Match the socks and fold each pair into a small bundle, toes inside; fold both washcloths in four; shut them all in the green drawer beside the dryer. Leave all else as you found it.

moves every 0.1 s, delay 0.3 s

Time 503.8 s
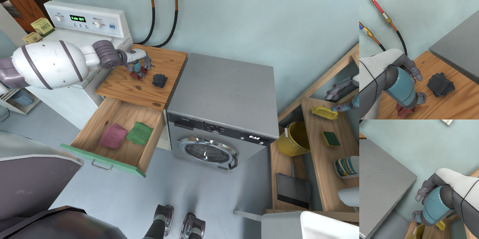C559 R643604331502598517512483598027t521534653i530582654m506582654e649595190 L449633408511597522456524414034t521469653i530415655m506415654e345564301 E517558

hold
L501500502500502500500t500504500i500496500m500497500
L502500503500504501500t500508500i500493500m500493500
L502500504499507501500t500511500i500490500m500490500
L503501504498510501500t500512500i500489500m500489500
L504501506498512502500t500512500i500489500m500489500
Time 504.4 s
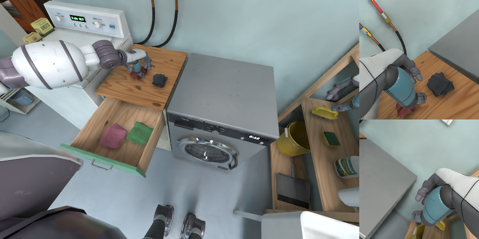C559 R643604331502598517512483598027t521534653i530582654m506582654e649595190 L449633408511597521455524414035t521469653i530414655m506414654e345564302 E517558

L505501506498513502500t500511500i500489500m500489500
L505501507498514502500t500511500i500489500m500489500
L505501506498514502500t500511500i500489500m500489500
L505501506498514502500t500512500i500489500m500488500
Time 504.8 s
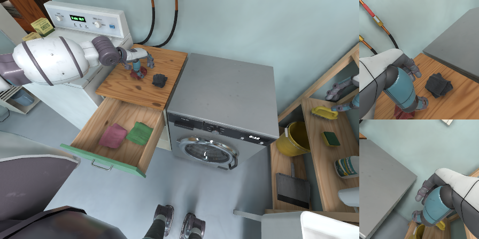C559 R643604331502598517512483598027t521534653i530582654m506582654e649595190 L451633410512598518444522420061t521483653i530401655m506401655e346563304 E517558

L506502505498513502500t501510500i500491500m500491500
L505502506498513502500m500494500
L506503505498514502500
L506503505498514502500
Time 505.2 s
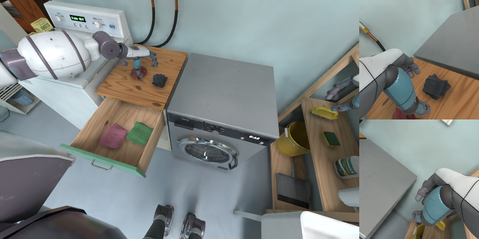C559 R643604331502598517512483598027t521534653i530582654m506582654e649595190 L453634412512598513429518432088t521496653i530387655m506388655e349563308 E517558

L507503505498514502500
L507503505498514502500
L507503504499513502500
L507503503498513503500e515504514
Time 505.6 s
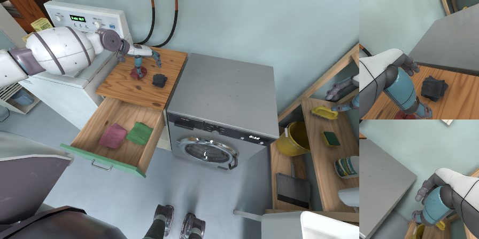C559 R643604331502598517512483598027t521534653i530582654m506582654e649595190 L455635414511599509417514446100t522503653i530382655m506382655e354565313 E517558

L507504503498513503500e517504515
L507505504499514503500e518505515
L507507503499514503500
L507508503499513503500
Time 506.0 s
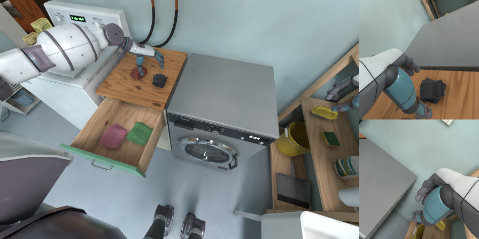C559 R643604331502598517512483598027t521534653i530582654m506582654e649595190 L458636415510599504408511463100t522503653i530382655m506382655e359568318 E517558

L508508503500513503500
L509510502500513503500
L509511501500514504500
L509512501499513504500
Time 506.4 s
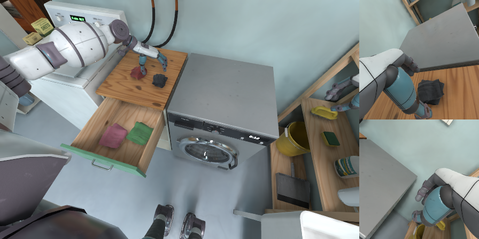C559 R643604331502598517512483598027t521534653i530582654m506582654e649595190 L461639417506600501402507481100t522503653i530382655m506382655e367571324 E517558

L508510501499511503500
L506509501500508502500
L504506501500506501500
L501503500500503501500
